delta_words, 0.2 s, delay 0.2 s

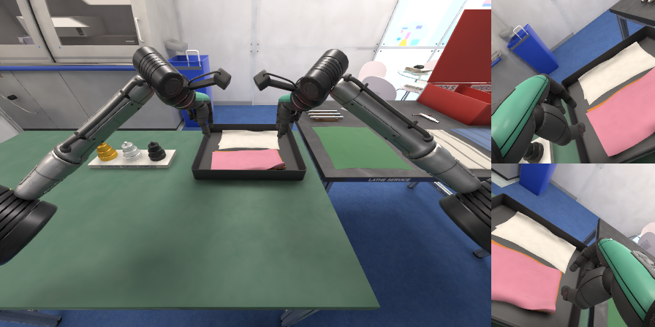R 101 248 439, -10 99 13, 3 -13 99, 16, tips 15 25 124, 15 68 125, 7 44 74, -10 40 66, -21 39 59. L -108 243 435, 10 99 13, -2 13 -99, 16, tips 15 -25 124, 15 -68 125, 6 -43 74, -10 -40 66, -21 -39 60. Base. Head 0 28. Camera 395, 0 66 75, 100 0 0

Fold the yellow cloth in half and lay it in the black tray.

R left 1 near 1 tipaway 0 open 1t500500500i500500500m500500499r500500500l500500500 L left 1 tipaway 0 close 1t500500500i499499500m500500500r500500500l501500500 B491523500
